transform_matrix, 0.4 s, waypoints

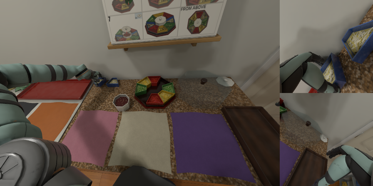R 480 -269 975, 0 0 -100, 100 0 0, 81, tips 13 -10 103, 18 89 104, 3 89 105. L 527 585 837, 3 23 -97, -94 -33 -10, 64, tips 13 -3 105, 18 -80 106, 4 -79 105. Base. Head 26 36. Camera 199 39 1264, 57 35 -74, 42 -90 -11
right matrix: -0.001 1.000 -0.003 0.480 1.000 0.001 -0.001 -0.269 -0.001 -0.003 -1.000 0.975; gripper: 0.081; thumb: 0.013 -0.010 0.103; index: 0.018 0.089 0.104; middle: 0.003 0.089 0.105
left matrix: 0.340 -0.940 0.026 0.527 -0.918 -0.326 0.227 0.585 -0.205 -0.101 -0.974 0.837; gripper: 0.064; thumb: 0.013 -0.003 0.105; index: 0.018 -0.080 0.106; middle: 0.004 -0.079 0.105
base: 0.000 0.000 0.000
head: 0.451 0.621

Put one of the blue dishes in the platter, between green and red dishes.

right matrix: -0.001 1.000 -0.001 0.480 1.000 0.001 0.000 -0.269 0.000 -0.001 -1.000 0.975
left matrix: 0.304 -0.952 0.034 0.520 -0.930 -0.289 0.225 0.560 -0.204 -0.101 -0.974 0.868; gripper: 0.050; thumb: 0.013 -0.016 0.105; index: 0.017 -0.074 0.107; middle: 0.004 -0.075 0.105
